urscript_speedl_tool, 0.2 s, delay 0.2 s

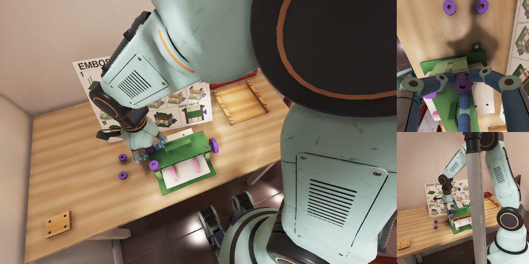R -151 514 236, 0 100 0, 33 0 94, 30, tips 0 -23 146, 22 6 145, -19 15 145. Base. Head -22 60. Camera 642, 0 87 50, 100 0 0

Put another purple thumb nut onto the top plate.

speedl(in_tool([0.000, 0.000, -0.005, 0.00, 0.00, 0.00]), a=5)
rq_move(192)
set_thumb([0.000, 0.000, 0.000])
set_index([0.000, 0.009, 0.001])
set_middle([0.000, 0.000, 0.000])
set_base([0.000, 0.000, 0.00])
set_head([0.00, 0.00])
